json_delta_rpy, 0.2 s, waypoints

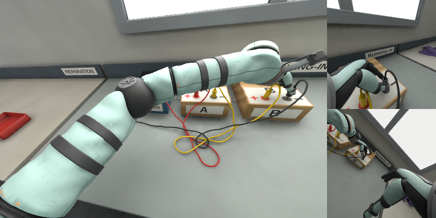R 430 -361 259, 0 0 -100, 100 0 0, 81, tips 13 -10 103, 18 89 104, 3 90 105. L 663 -210 104, -6 -70 -71, -100 8 0, 2, tips 13 -30 104, 13 -51 106, 6 -38 53. Base. Head 20 25. Camera 256 29 359, 66 31 -68, 32 -94 -12

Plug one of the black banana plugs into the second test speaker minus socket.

{"right": {"position": {"x": 0.1, "y": 0.1, "z": 0.1}}, "left": {"position": {"x": -0.7, "y": -0.9, "z": -3.3}, "rotation": {"roll": 0.1, "pitch": 0.1, "yaw": 0.0}, "grip": 0.00, "thumb": {"thumb_x": 2.5, "thumb_y": -25.5, "thumb_z": -12.5}, "index": {"index_x": 5.0, "index_y": 25.5, "index_z": -12.5}, "middle": {"middle_x": 0.0, "middle_y": 0.0, "middle_z": -0.3}}, "base": {"forward": 0.0, "left": -0.1, "turn_left": 0.0}}
